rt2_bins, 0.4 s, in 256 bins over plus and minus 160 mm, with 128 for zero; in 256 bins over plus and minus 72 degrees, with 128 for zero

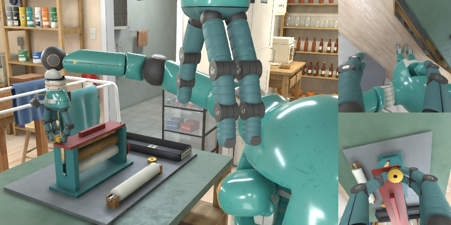R 490 -547 1052, 0 0 -100, 62 -79 0, 23, tips 0 -21 145, 12 20 146, -12 20 146. L 316 195 1325, 0 0 -100, 0 -100 0, 126, tips 0 75 145, 12 -74 147, -12 -74 147. Base. Camera 449 521 1416, -26 -93 -27, -96 27 1

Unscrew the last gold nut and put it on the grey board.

0 128 128 128 128 128 163 238 128 128 128 128 128 128 128 128 128 128 128 128 128 128 128 0 128 128 128 128 128 128 128 128 128 128 128 128
